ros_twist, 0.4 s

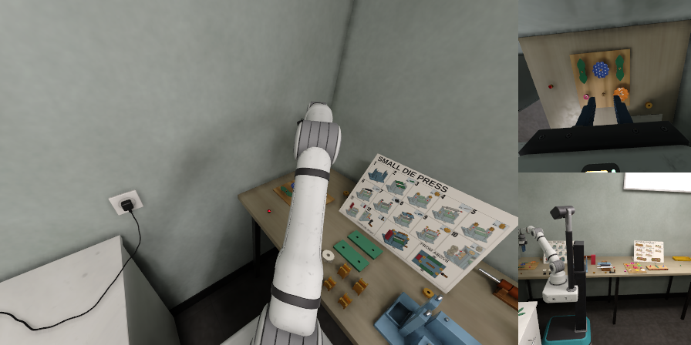R 517 -492 202, 0 1 -100, 0 -100 -1, 33. Base. Head -32 36. Camera -3 103 688, 68 -43 -59, -54 -84 0

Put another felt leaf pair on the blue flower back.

twist: {linear: {x: 0.056, y: -0.090, z: -0.185}, angular: {x: 0.00, y: 0.00, z: 0.00}}
gripper: {position: 0.033}
cmd_vel: {linear: {x: 0.000, y: 0.000}, angular: {z: 0.000}}
head: {pan: 0.00, tilt: 0.00}
